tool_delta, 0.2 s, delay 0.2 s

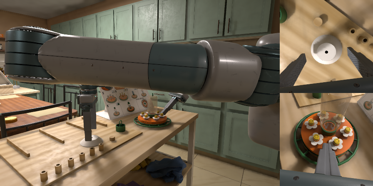R 140 286 970, -66 70 -27, -38 0 93, 0. L -205 279 673, 0 100 0, 10 0 -99, 111. Base. Camera 1154, 0 17 99, 100 0 0

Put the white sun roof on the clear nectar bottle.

R496500504500499500500 L501500515500500499497 B500500500
